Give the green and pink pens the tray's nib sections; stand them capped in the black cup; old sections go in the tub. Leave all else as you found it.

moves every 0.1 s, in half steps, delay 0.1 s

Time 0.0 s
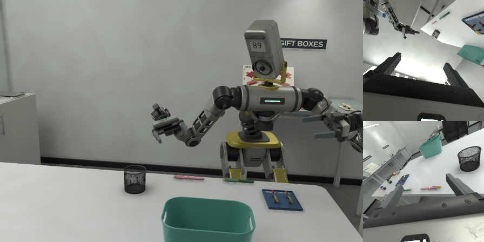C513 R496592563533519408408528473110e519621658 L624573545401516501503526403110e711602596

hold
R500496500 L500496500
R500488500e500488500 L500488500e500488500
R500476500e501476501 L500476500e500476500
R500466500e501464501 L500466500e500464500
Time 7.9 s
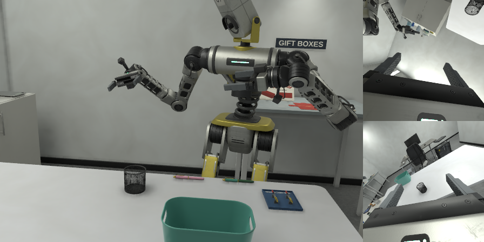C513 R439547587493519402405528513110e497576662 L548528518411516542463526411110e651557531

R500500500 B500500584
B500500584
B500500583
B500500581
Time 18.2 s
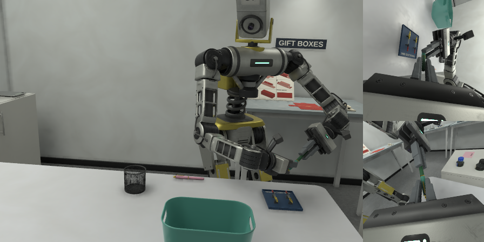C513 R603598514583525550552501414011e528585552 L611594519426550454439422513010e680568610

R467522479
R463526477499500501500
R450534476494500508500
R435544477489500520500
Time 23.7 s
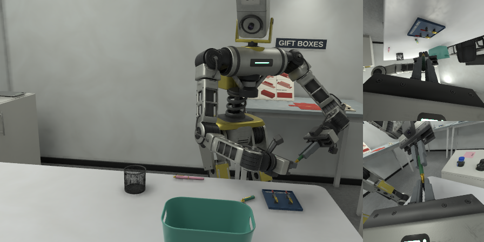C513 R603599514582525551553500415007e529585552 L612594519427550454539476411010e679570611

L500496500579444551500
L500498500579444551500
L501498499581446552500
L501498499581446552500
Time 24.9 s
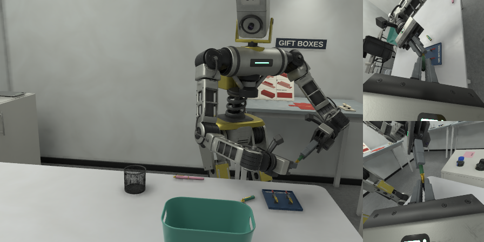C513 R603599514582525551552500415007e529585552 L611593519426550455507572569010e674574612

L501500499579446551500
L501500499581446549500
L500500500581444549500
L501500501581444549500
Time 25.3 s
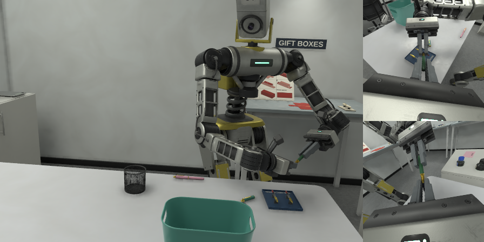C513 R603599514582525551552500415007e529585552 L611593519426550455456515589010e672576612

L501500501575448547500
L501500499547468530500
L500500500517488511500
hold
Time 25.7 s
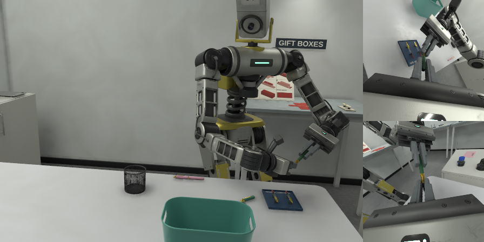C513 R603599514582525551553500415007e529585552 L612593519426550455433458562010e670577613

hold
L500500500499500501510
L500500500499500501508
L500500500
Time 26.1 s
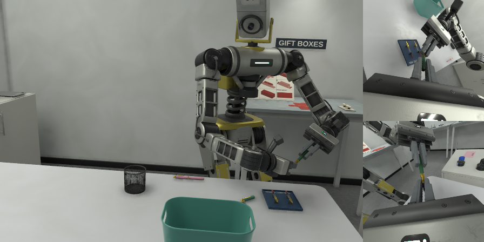C513 R603599514582525551553500415007e529585552 L612593519426550455433457561020e670577613

hold
L500500500496504496500
L500500500467522479500
L500500500438542460500
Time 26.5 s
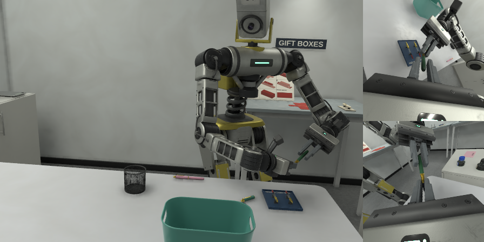C513 R603599514582525551553500415007e529585552 L612593519426550455434458562018e670577613

L500500500424552452500
L500500500419554451500
L500500500419556451500
L501500501419554451500
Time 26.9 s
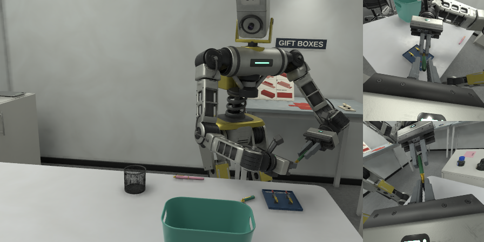C513 R603599514582525551553500415007e529585552 L612593519426550454457517589018e672576613

L500500500419554451500
L500500500419554451500
L500500500419554451500
L500500500419554451500
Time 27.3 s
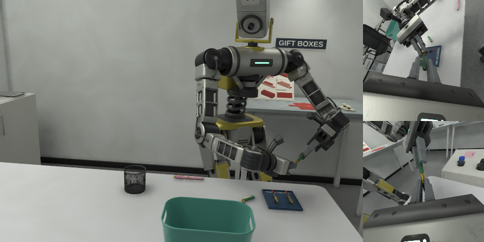C513 R603599514582525551553500415007e529585552 L612593519426550455508573568018e675574612

L500500500419554451500
L500500500421554449500
L500500500419554451500
L500500500419554451500
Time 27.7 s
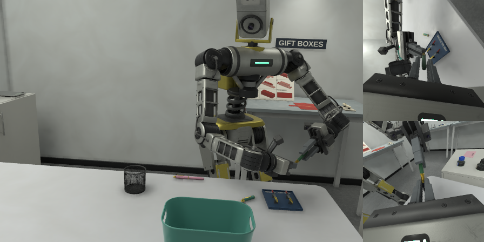C513 R603599514582525551553500415007e529585552 L612593519426550454558581496018e677572612

L500500500419554451500
L500498500419554451500
L500500500419554451500
L500500500419554451500
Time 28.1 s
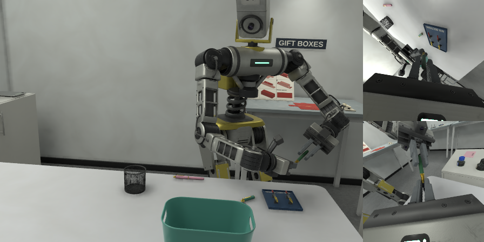C513 R603599514582525551553500415007e529585552 L612593519426550454567543439018e678571611

L500500500421554449500
L500500500421554449500
L500500500419556451500
L500500500419556451500
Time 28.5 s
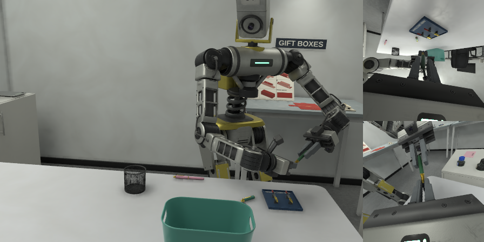C513 R603599514582525551553500415007e529585552 L611593519426550454533467411018e679569611

L500500500419554451500
L500500500419554451500
L500500500419554451500
L500500500419554451500
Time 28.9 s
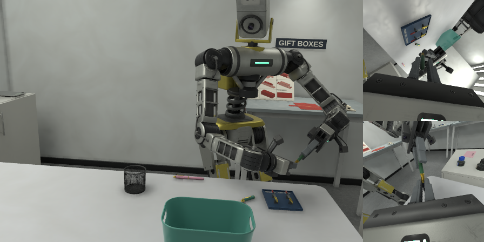C513 R603599514582525551553500415007e529585552 L612593519426550455486423438018e680568611

L500500500419554451500
L500500500425550453500
L500500500453532470500
L500500500483512489500
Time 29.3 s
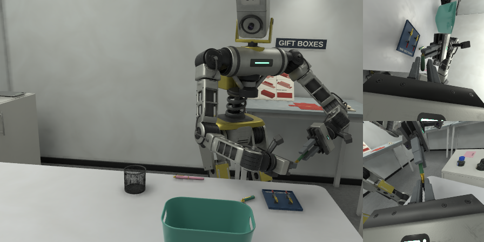C513 R603599514582525551553500415007e529585552 L612593519426550454441419507018e681568610

hold
L500500500500500500500
hold
L500500500500500500482
hold
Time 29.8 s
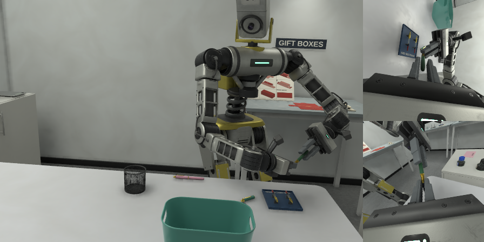C513 R603599514582525551553500415007e529585552 L612593519426550455440421511017e681567610

hold
hold
L500500500506496503500
L499500501533478521500
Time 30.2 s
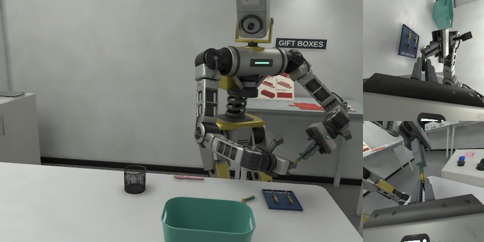C513 R603599514582525551553500415007e529585552 L612593519426550454440421510010e681567610

L499500501562458540500
L500500500578448549500
L499498499579446551500e492508503
L499498499579446551500
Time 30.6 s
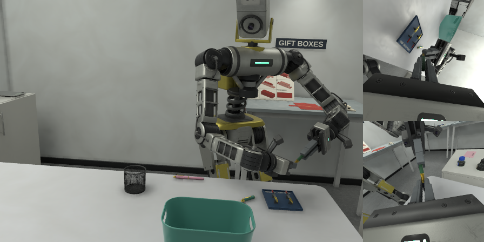C513 R603599514582525551553500415007e529585552 L612593519426550454469415457010e681568611

L497498500579446551500
L499498501581446552500
L499498501581446552500
L499498499579446551500
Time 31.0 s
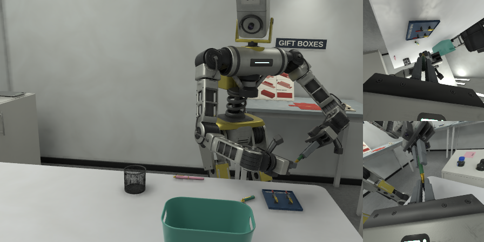C513 R603599514582525551553500415007e529585552 L612593519427550454522454414010e679569611

L499498499579446551500
L499498499579446551500
L499498499579444551500
L499498499579444551500
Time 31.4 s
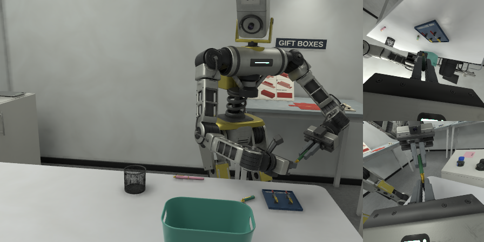C513 R603599514582525551553500415007e529585552 L612594519427551455564530429010e678570611

L500498497579444551500
L500498497579444551500
L500498497579444551500
L500498497579444551500e487514504
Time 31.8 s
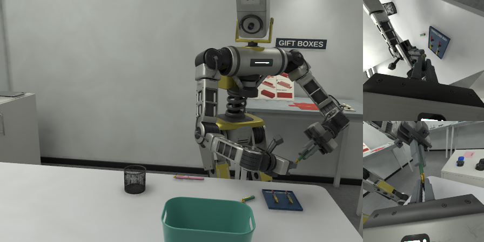C513 R603599514582525551552500415007e529585552 L611593520426551455563575482010e677571612

L501498499578446549500
L501500499578446549500
L501500496579444551500
R500500503 L501500496581444549500
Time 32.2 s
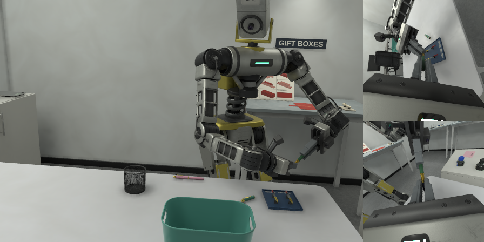C513 R603599514582526551552500415007e529585552 L611593520426550455519580557010e675574612

L503500497581444549500
L501500499581444549500
L501502499581444549500
L501502499579444548500
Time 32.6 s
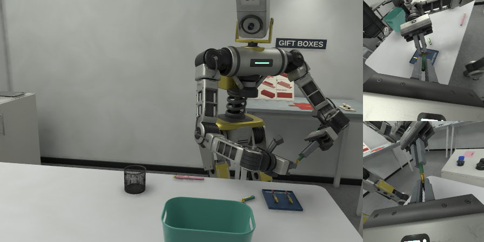C513 R603599514582526551552500415007e529585552 L611593519426550455466530589010e673575612

L501502499579444551500
L501502499579444551500
L501502499575450547500
L500500500547468530500
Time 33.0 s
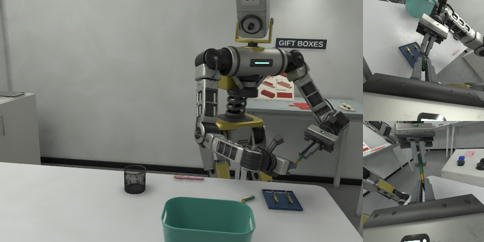C513 R603599514582526551553500415007e529585552 L612593519426550455435464567010e671577613

L500500500517488511500
hold
L499502499500500500500
hold
hold
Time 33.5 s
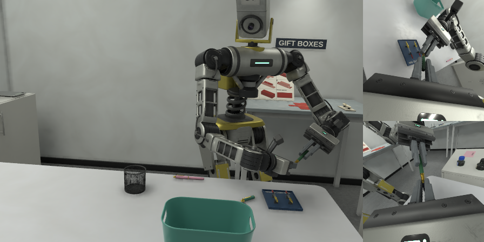C513 R603599514582526551553500415007e529585552 L612593519426550455433456560010e670577613

L500500500500500500510
L500500500500500500508
hold
hold
L500500500494504497500
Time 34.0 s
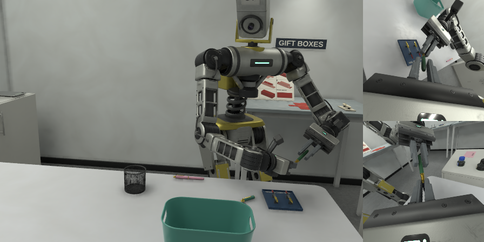C513 R603599514582525551553500415007e529585552 L612593519426550455433456560018e670577613

L500500500466522480500
L500500500438542460500
L500500500422552451500
L500500500419554451500
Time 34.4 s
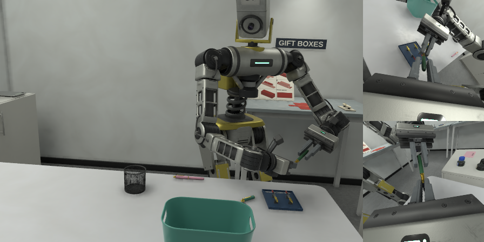C513 R603599514582525551553500415007e529585552 L612593519426550455440482578018e671576613

L500500500419554451500
L500500500419554451500
L500500500419554451500
L500500500419554451500
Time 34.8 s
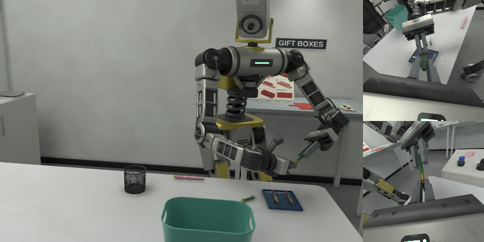C513 R603599514582525551553500415007e529585552 L611593519426550454480549585018e674574613

L500500500421554449500
L500500500421554449500
L500500500419554451500
L500500500419556451500
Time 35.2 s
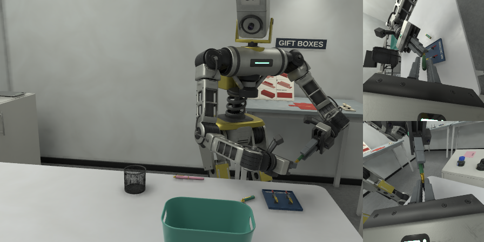C513 R603599514582525551553500415007e529585552 L612593519427550454533585540018e676573612

L501500499419554451500
L500500500419554451500
L500500500419554451500
L500500500419554451500
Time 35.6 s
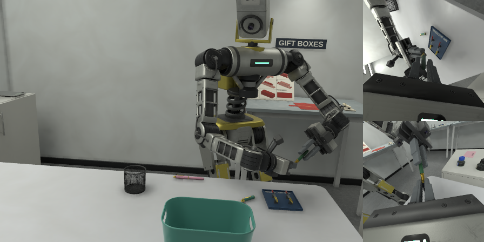C513 R603599514582525551553500415007e529585552 L612593519426550454565569470018e677571612

L500500500419554451500
L500500500419554451500
L500500500419554451500
L500500500421554449500
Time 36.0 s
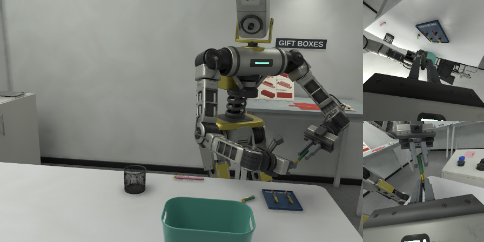C513 R603599514582525551553500415007e529585552 L612593519426550454557510419018e679570611

L500500500421554449500
L500500500419556451500
L501500501419556451500
L501500501419554451500
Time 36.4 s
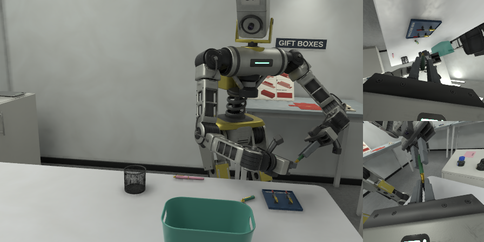C513 R603599514582525551553500415007e529585552 L611593519426550455514445417018e680569611

L500500500419554451500
L499500499419554451500
L500500500419554451500
L500500500425550453500
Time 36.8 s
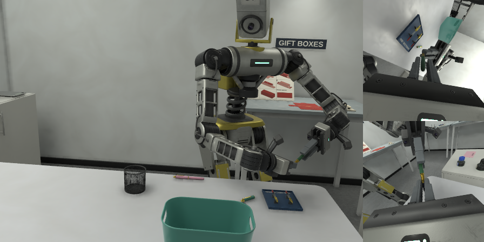C513 R603599514582525551553500415007e529585552 L612593519426550455462414467018e681568610

L500498500452532469500
hold
hold
hold
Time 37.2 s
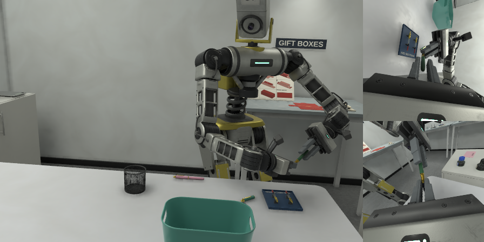C513 R603599514582525551553500415007e529585552 L612593519427550454440421510018e681567610

L500502500500500500482
hold
hold
hold
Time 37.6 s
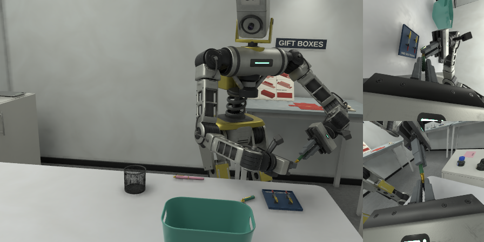C513 R603599514582525551553500415007e529585552 L612593519427550454440421510010e681567610

L500500500518488513500
L500500500550468532500
L499500501572452544500
L497500500579448548500
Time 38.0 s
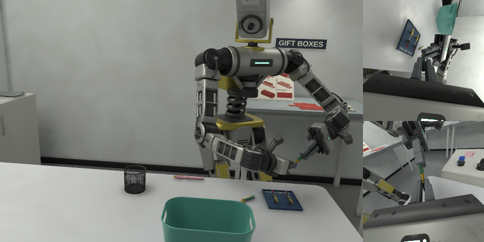C513 R603599514582526551553500415007e529585552 L612593519427550454458413473010e681568610

L497498500579446551500e492510503
L499498499579446551500
L499498501579446551500
L499498499579446551500
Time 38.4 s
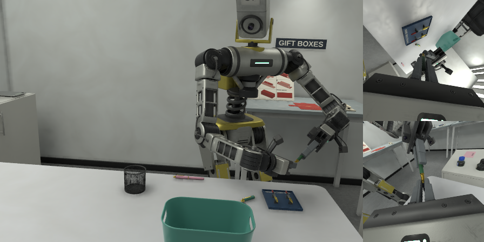C513 R603599514582525551553500415007e529585552 L612593519427550454509440420010e680569611

L499498499579446551500
L499498499579446551500
L499498499579444551500
L499498499579444551500
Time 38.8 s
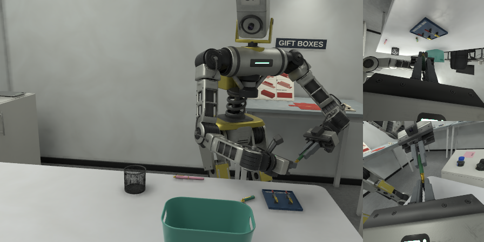C513 R603599514582525551553500415007e529585552 L612593519427551455550495414010e679570611

L499498499579446551500
L500498497579446551500
L500498497579444551500
L500498497579444551500
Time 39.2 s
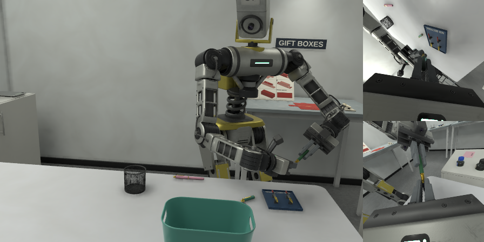C513 R603599514582525551552500415007e529585552 L612593520426551455567559456010e678571611

L500498497578444549500
L500498497578444549500
L501500496579444551500e487512504
L501500496579444551500
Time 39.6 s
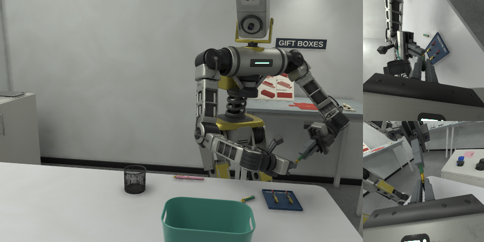C513 R603599514582526551552500415007e528585552 L611593520426550455538586534010e676573612

L503500497581444549500
L503500497579444548500
L503500497579444548500
L501502499581444549500
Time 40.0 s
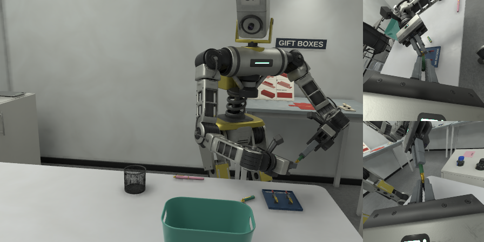C513 R603599514582526551552500415007e529585552 L611593519426550455486554583010e674574612

L501502499581446549500
L501502499579446548500
L501502499579446548500
L500502500581444549500
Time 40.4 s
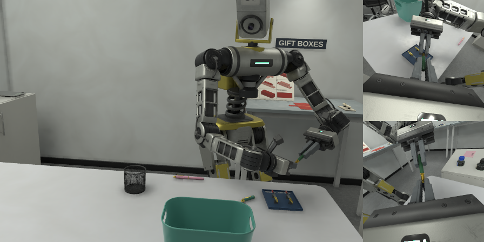C513 R603599514582526551553500415007e529585552 L612593519426550455447497584010e672576613

L504498501564456538500
L508494506531480520500
L513492507
L507496504500500500500
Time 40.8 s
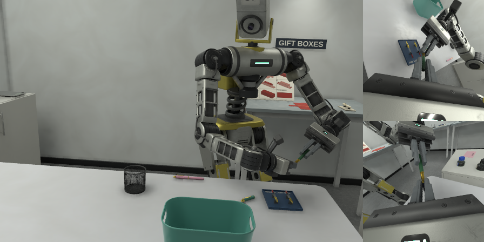C513 R603599514582525551553500415007e529585552 L613592520426550455434457561010e671577614

hold
hold
R496502496 L500500500
R492506494
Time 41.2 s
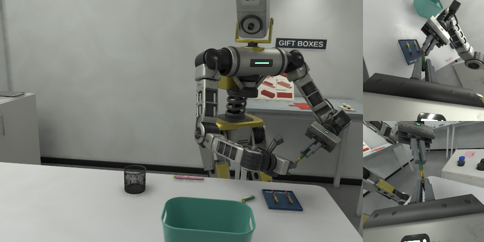C513 R603599514582525551553500415007e529585552 L613592520426550455434457561010e672576614

R482512490
R473516484
R466522477
R460526472500502500500
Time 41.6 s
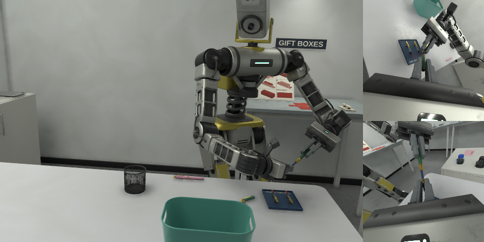C513 R597603511582525551553500415007e526584550 L613592520426550455434457561010e672576614

R459524459501508504500
R463514443504518510500
R470498419507532518500
R473484400509546525500e487488482
